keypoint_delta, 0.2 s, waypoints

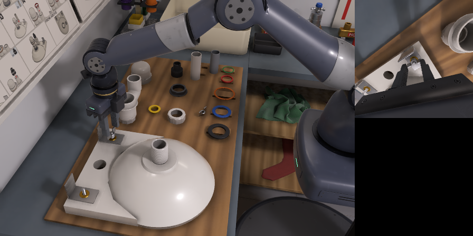R -172 650 718, 0 100 0, 47 0 88, 33. Base. Camera 1494, 1 65 76, 100 -2 0

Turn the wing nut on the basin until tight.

R500500500503500506496500494 B500500500
